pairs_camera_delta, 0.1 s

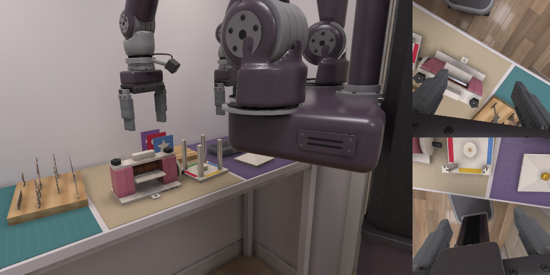R 73 -93 864, 3 96 27, 58 -24 78, 94. L -149 -41 674, 3 96 27, -58 24 -78, 94. Base. Camera 388, -3 -96 -27

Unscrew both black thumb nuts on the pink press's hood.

R: position x=+0 y=+0 z=-1 rotation rx=+0.1 ry=+0.0 rz=+0.0 | L: position x=+0 y=+0 z=-1 rotation rx=+0.1 ry=+0.0 rz=+0.0 | base forward=+34 left=-33 turn_left=+2.1
